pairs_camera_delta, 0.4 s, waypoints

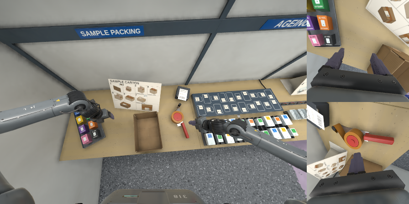R 277 151 750, -41 6 91, 34 93 9, 0. L -327 119 710, -1 39 92, 95 -28 12, 80. Base. Head 0 67. Camera 1732, 0 -39 -92

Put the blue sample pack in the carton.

R: position x=+0 y=+0 z=+1 rotation rx=+0.1 ry=-0.1 rz=-0.5 | L: position x=+1 y=+0 z=+0 rotation rx=+0.1 ry=+0.3 rz=+0.0 | base forward=+89 left=+6 turn_left=-4.4 | head pan=-0.6 tilt=-0.4
